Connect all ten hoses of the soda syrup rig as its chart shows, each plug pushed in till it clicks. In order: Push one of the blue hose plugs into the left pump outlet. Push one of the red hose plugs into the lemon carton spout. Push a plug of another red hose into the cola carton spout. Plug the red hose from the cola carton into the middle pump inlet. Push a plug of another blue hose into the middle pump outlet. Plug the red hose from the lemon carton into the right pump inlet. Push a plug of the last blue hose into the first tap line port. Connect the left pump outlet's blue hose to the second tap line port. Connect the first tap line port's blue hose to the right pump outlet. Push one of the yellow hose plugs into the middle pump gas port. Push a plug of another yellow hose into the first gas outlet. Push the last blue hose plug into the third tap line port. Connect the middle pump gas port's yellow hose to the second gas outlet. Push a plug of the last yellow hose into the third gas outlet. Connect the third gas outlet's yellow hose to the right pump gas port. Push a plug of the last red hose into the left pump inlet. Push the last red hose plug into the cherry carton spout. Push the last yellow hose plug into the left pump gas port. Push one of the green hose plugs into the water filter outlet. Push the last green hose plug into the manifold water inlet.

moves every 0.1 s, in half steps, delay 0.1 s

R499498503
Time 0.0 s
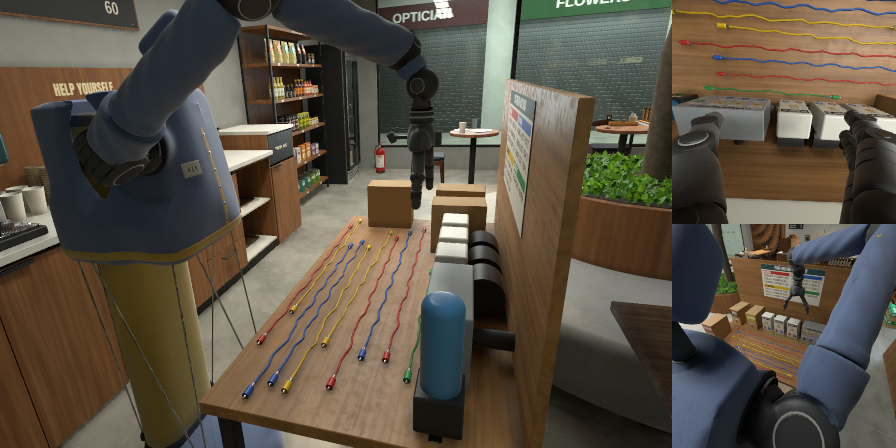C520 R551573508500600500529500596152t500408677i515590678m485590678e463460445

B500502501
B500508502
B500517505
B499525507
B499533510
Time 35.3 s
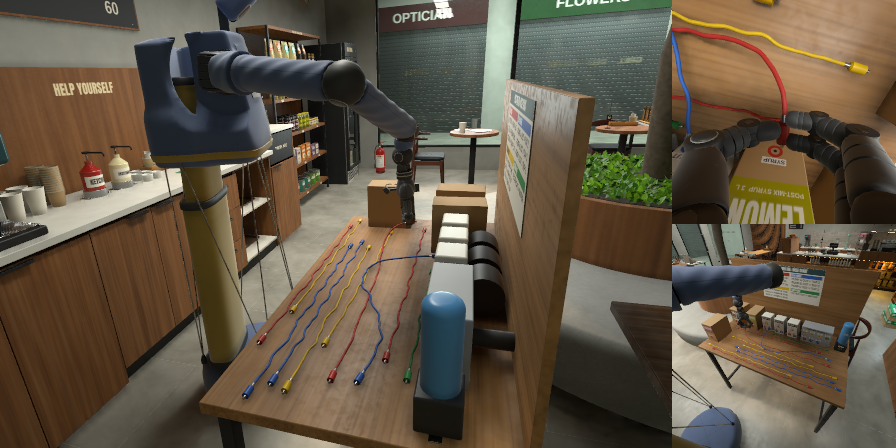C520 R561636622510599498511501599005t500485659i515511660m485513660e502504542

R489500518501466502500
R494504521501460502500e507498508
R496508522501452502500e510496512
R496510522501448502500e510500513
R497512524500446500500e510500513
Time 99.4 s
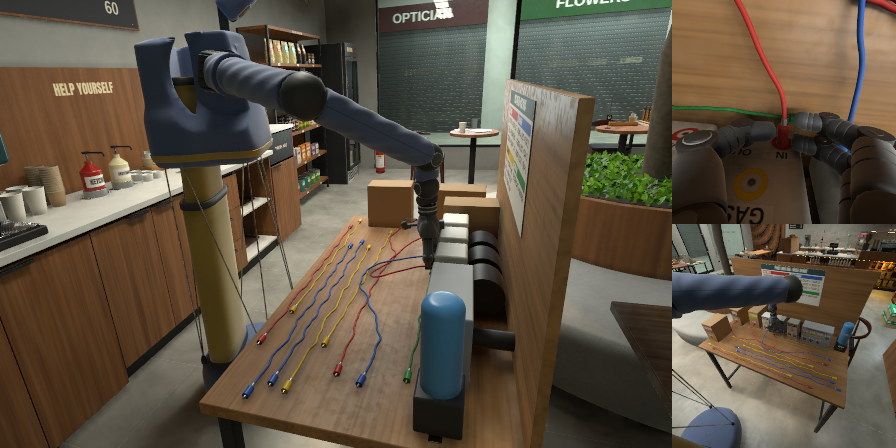C520 R568648554506600497526502596018t500480656i515520658m485519659e476509517

R443446524500496500500t500502500i500498500m500497500e467476475
R440456536500488500500t500497502i500502502m500502502e470478478
R447468544501480502500t500498501e481486487
R456482554501472502500m500502501e492494494
R462492560501464502500e503498501
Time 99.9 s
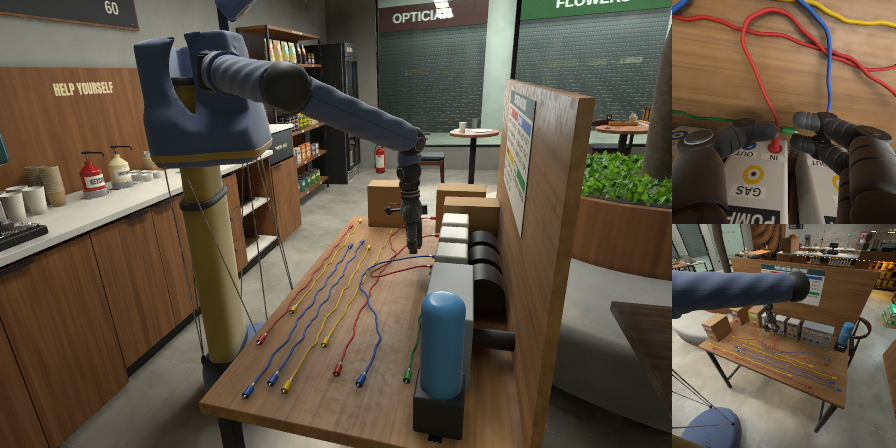C520 R555637560507600497519502598017t500479658i515519660m485519660e467503510

R459498571501454502500e505502503
R455496579501448502500e508498504
R453496586500444500500
R452494588500444500500
R450496589501444502500
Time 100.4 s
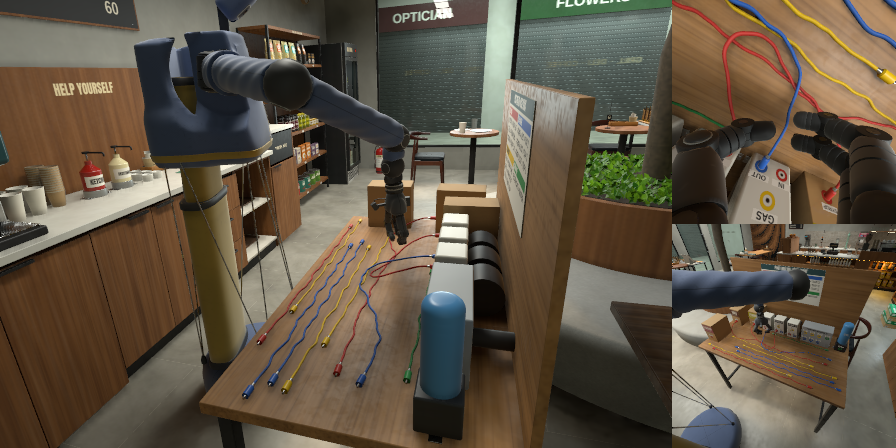C520 R544636578507600500478502597019t500479658i515520660m485520660e469502511

R451498586503444501500
R452498588503442501500e527502519
R452498588501444502500e534500523
R454498588500444500500e536506527
R451502586500444500500e533512525
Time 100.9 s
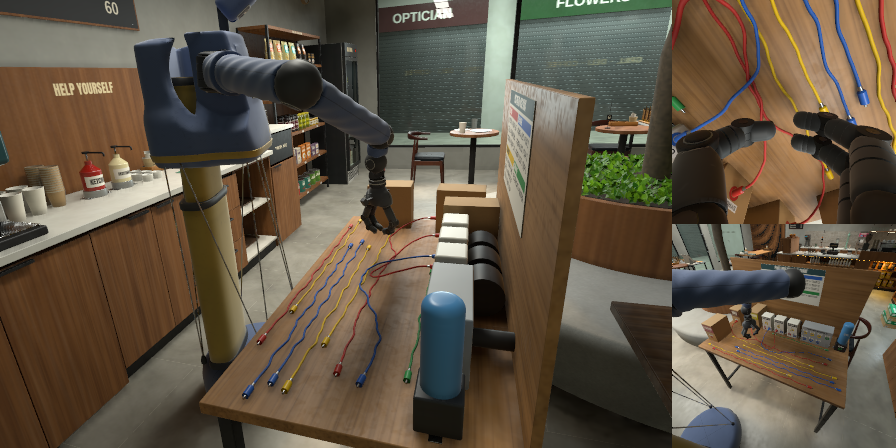C520 R532636601506600503432502574019t500479658i515520660m485520660e476503516

R453506586503444501500e537512530
R457510583503448501500e540512534
R461512571501454502500
R465514561500460500500
R473516548500470500500
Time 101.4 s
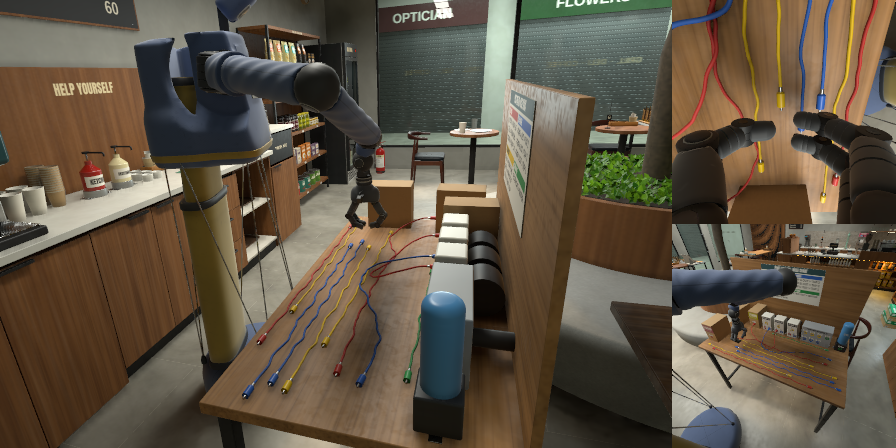C520 R520639622503600506406501534019t500479658i515520660m485520660e486505525

R478520536500478500500
R486530521500486500500
R493540511
R497536505502498499500
R497524503
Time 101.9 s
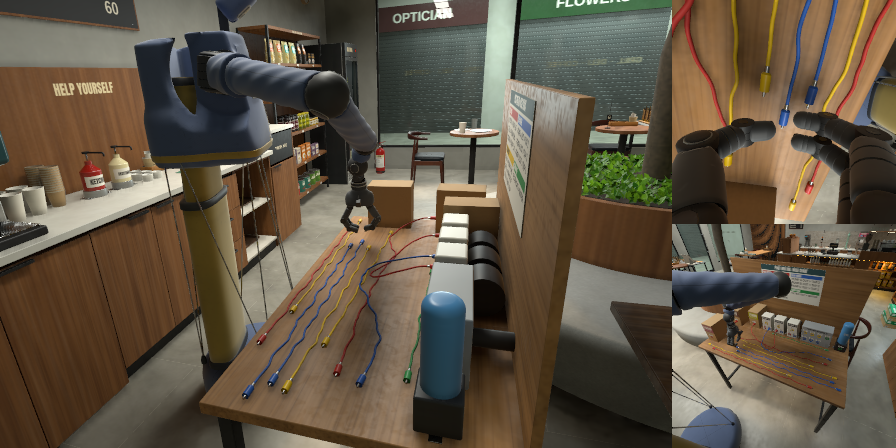C520 R516646629502600506401501516019t500479658i515520660m485520660e492511531

R498508501500500500500
hold
hold
hold
R498502507
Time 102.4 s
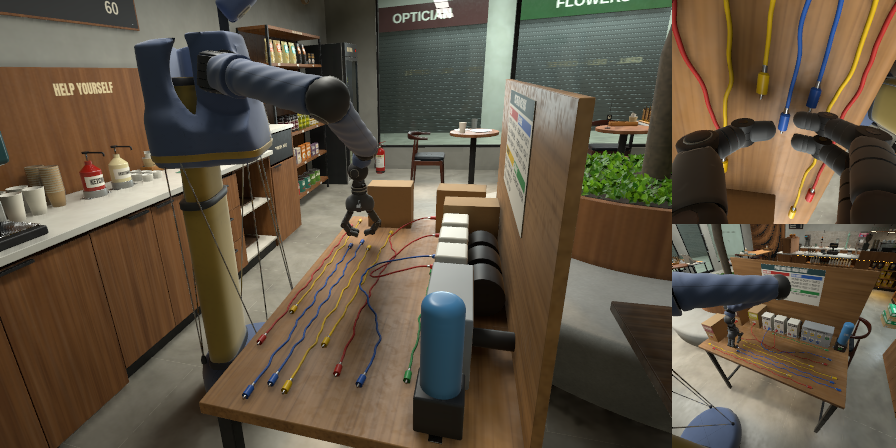C520 R516649630502600506401501516019t500479658i515520660m485520660e491513531

R500508515500498500500
R506518525500496500500e517512520
R510526531500494500500e521518527
R508532531e521520527
R505532522499496498500
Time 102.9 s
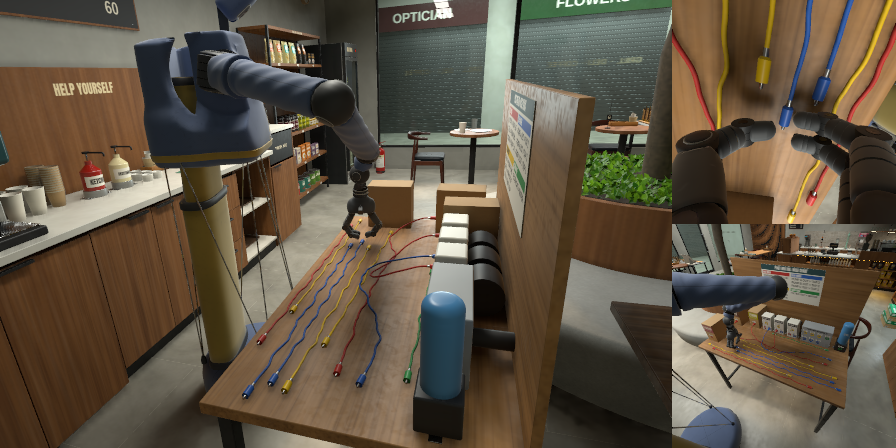C520 R517654635501600507401501513019t500479658i515520660m485520660e495516536

R499524511
R494518495
R492508480
R488502468
R487498464
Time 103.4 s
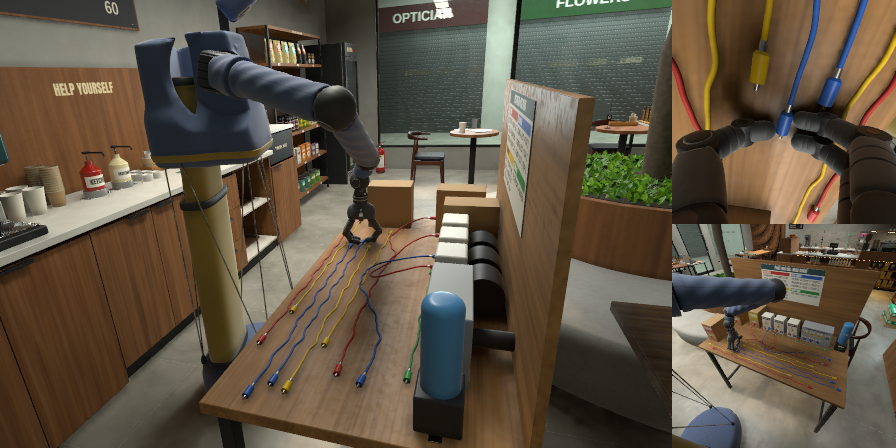C520 R517660633502600506401501512019t500479658i515520660m485520660e496520537

R488498468
R494498487
R500500506i500501501
R502502514
R501506510
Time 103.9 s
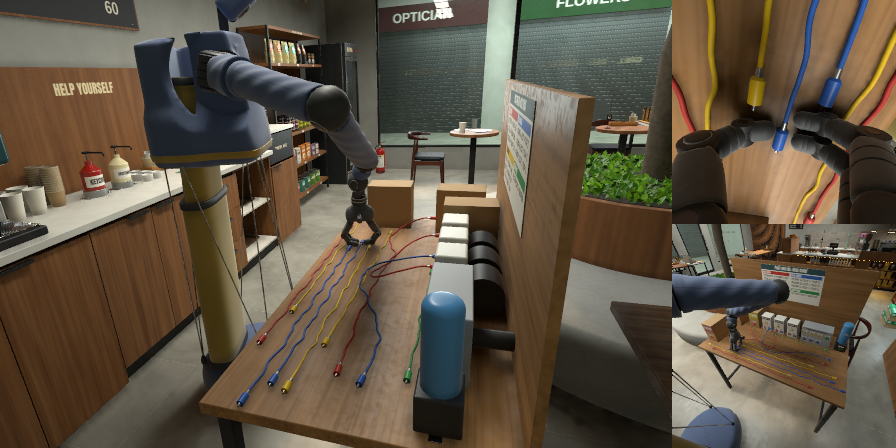C520 R516660629502600506401501512018t500479658i515519659m485520660e492519533

R500506506
hold
Ri500502503
Ri500503503
Ri500503504m500501500
R499500504t500499501
R501496504
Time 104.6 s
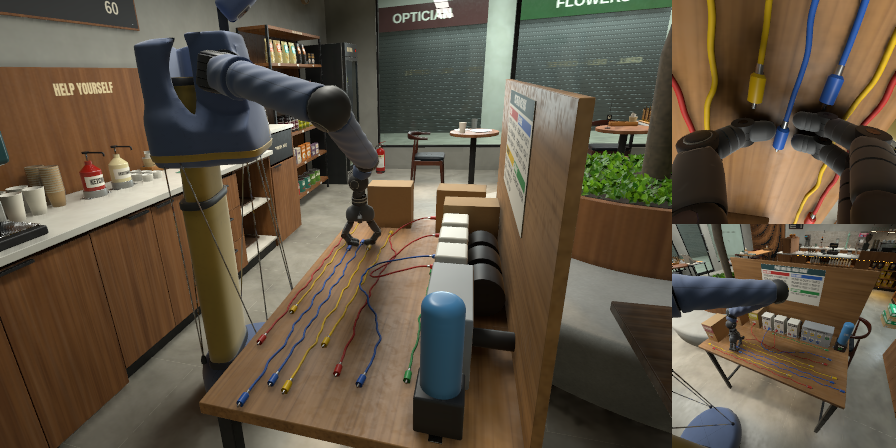C520 R516660630502600506401501512018t500479658i515519659m485520660e492519534

R503500503502502499500i500504504
R503506503
hold
hold
Rt500505500i500498502m500496500
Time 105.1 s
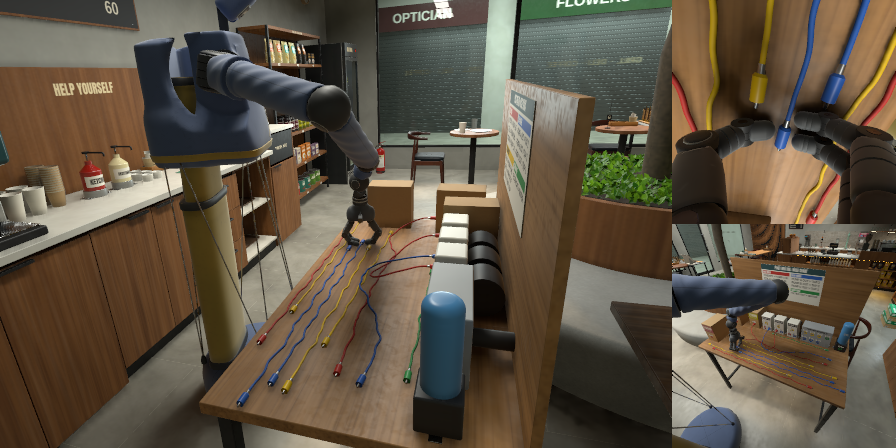C520 R516660630502600506401501512020t500478659i515521659m485521660e492519534

Ri500496501m500495500
Rt500505500
Rt500503500i500496501m500495500
Rt500498500i500496501m500495500
Rm500501500
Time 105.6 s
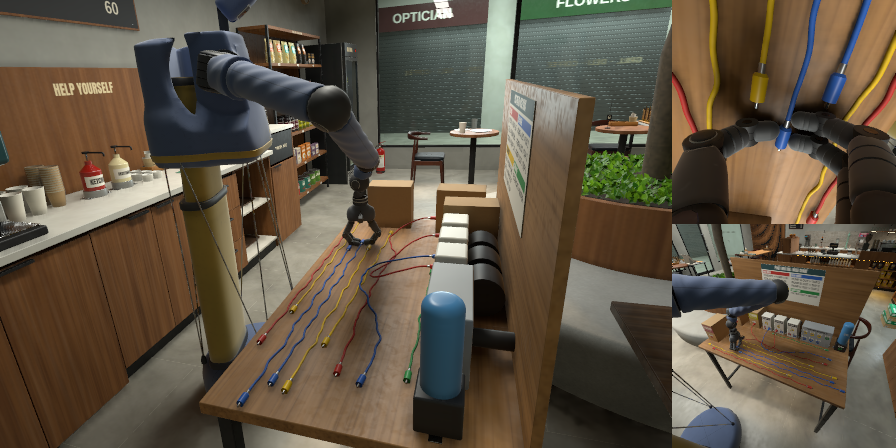C520 R516660630502600506401501512011t500483658i515517659m485516660e492519534

Ri500496501m500501499
hold
R501504502i500497502
Ri500497502
hold
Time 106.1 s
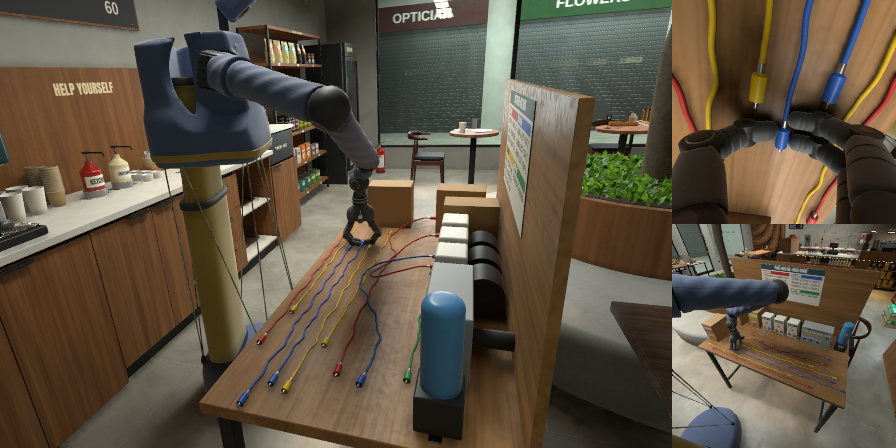C520 R516660630502600507401501512011t500481658i515514659m485516660e492519534

Ri500500501
Rt500504499i500499500m500497499
Rt500508496i500496498m500494497
Rt500511495i500493497m500492496
R499500503
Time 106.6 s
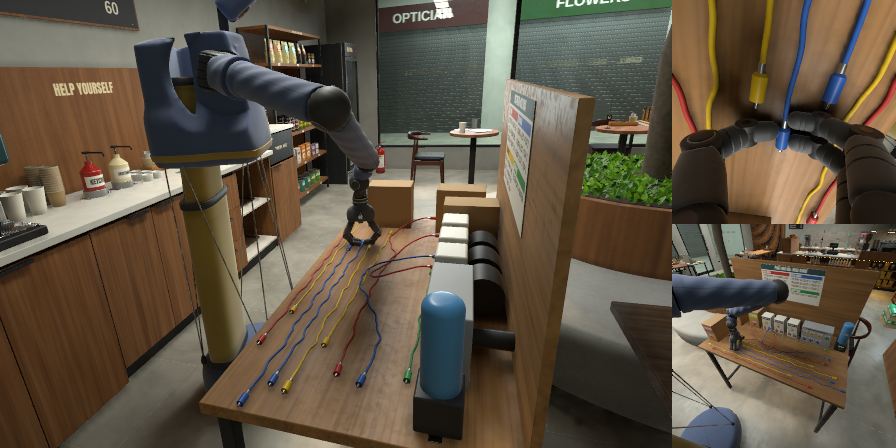C520 R516660630502600507401501512008t500483657i515513658m485515659e492520534

R499492503m500492497
R499482503i500493498
R499470503i500492497e498480494
R499464503t500509496m500491496
R499466503
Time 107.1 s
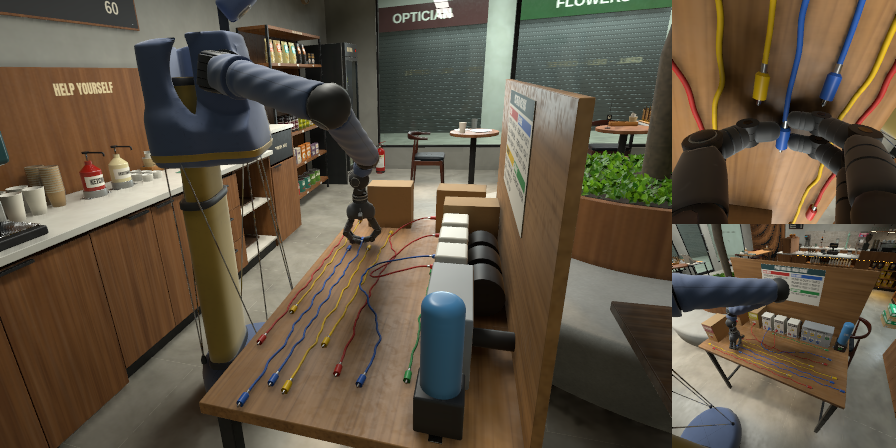C520 R517656630502600507401501512007t500484657i515513659m485515660e492518533

R497474503
R499482503
hold
R498496501
hold
hold
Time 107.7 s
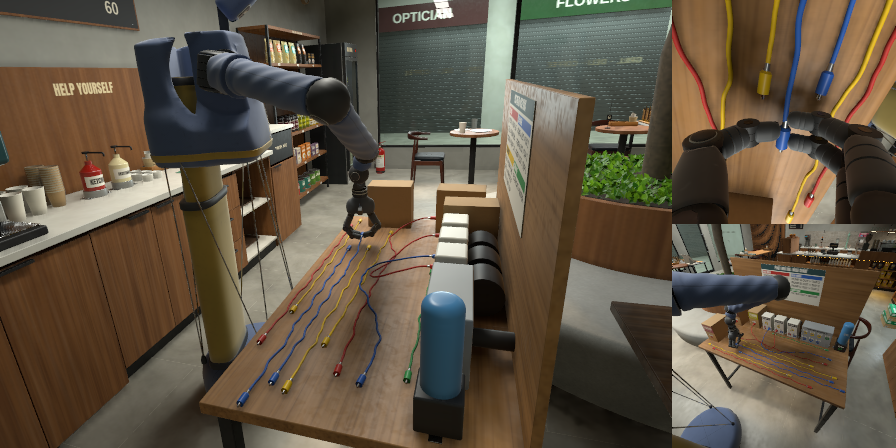C520 R516652630502600507401501512007t500485657i515513659m485515660e492514532

R499490503
R499480503
R499462503
R499450498498502501500
R503448489499508503500
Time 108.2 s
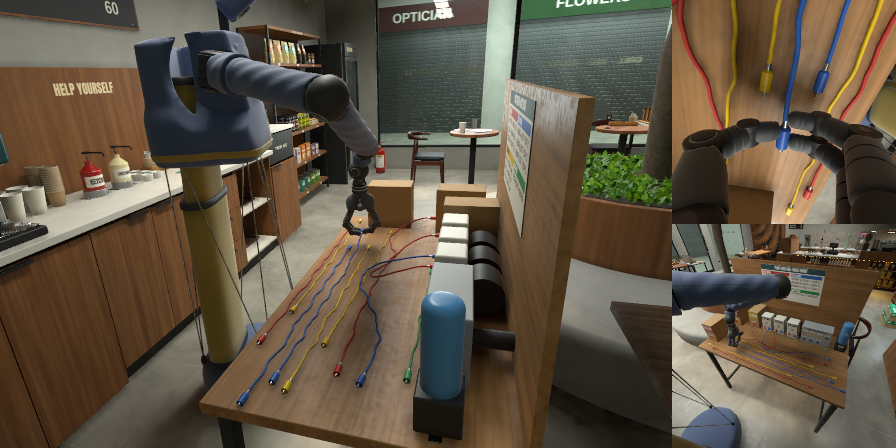C520 R516647630502600507401501513007t500485657i515513659m485515660e491512531

R507456477501514504500e480470477
R513470462502522506500e472474469
R519478448502530506500
R525482432502538508500
R527482418503544510500
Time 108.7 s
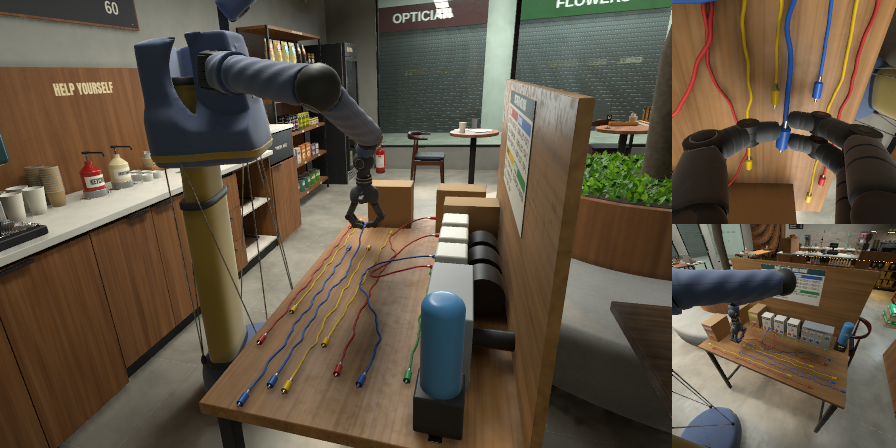C520 R520638620500600508405497531007t500485657i515513659m485515660e486505525

R530484409505550511500
R533488404507552510500e432488450
R534492399509554510500e431488452
R534494399509554508500
R534496399508556506500
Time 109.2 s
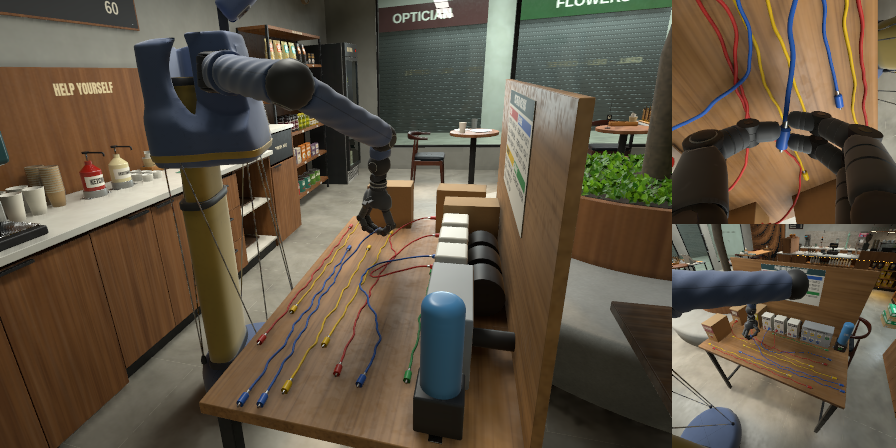C520 R529636595496599516429486569007t500485657i515513660m485515660e470502512

R532498402510554505500
R532498402512554505500
R532500400511554503500e445498473
R532504400511554501500
R530508403511554501500
